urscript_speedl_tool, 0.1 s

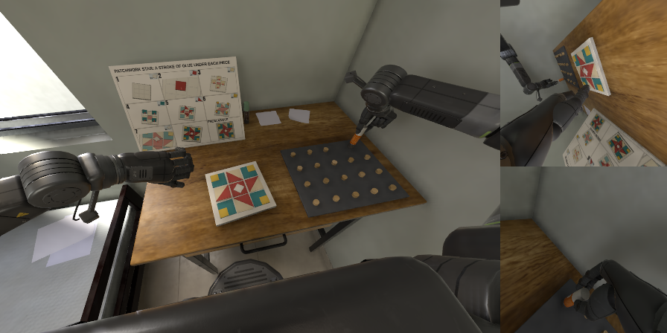R 408 394 482, -1 100 5, 87 -2 49, 15, tips 15 29 125, 24 57 126, 6 59 126, -10 43 56, -22 42 51. L -220 356 305, 0 45 89, -96 -26 13, 0, tips 64 -96 80, 23 -80 105, 5 -84 111, -13 -78 106, -31 -68 91. Base. Head -10 52. Camera 1474, 0 79 61, 100 0 0

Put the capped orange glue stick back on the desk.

speedl(in_tool([0.000, 0.000, 0.000, 0.00, 0.00, 0.00]), a=5) # right
rq_move(253) # right
set_thumb([-0.001, -0.041, 0.011]) # right
set_index([0.005, 0.016, 0.006]) # right
set_middle([0.001, 0.020, 0.004]) # right
set_ring([0.000, 0.000, 0.000]) # right
set_little([0.000, 0.000, 0.000]) # right
speedl(in_tool([0.000, 0.000, 0.000, 0.00, 0.00, 0.00]), a=5) # left
rq_move(255) # left
set_thumb([0.000, 0.000, 0.000]) # left
set_index([0.000, 0.000, 0.000]) # left
set_middle([0.000, 0.000, 0.000]) # left
set_ring([0.000, 0.000, 0.000]) # left
set_little([0.000, 0.000, 0.000]) # left
set_base([0.000, 0.000, 0.00])
set_head([0.00, 0.00])
